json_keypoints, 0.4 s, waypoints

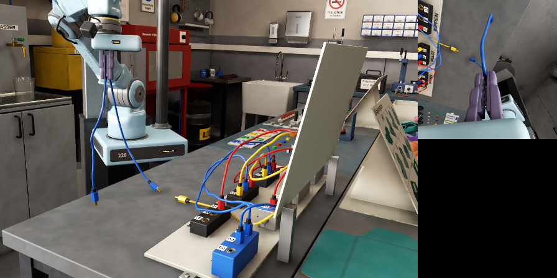R 633 -185 320, 10 -3 -99, -32 -95 0, 3. Camera 1506 -349 393, -87 43 -24, 43 90 4
{"arm": {"points": [620.5, -181.1, 439.1, 636.6, -174.1, 319.8, 629.1, -196.2, 319.8]}}

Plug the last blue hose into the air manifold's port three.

{"arm": {"points": [620.7, -181.0, 439.2, 636.4, -175.3, 320.0, 629.8, -194.7, 319.9]}}
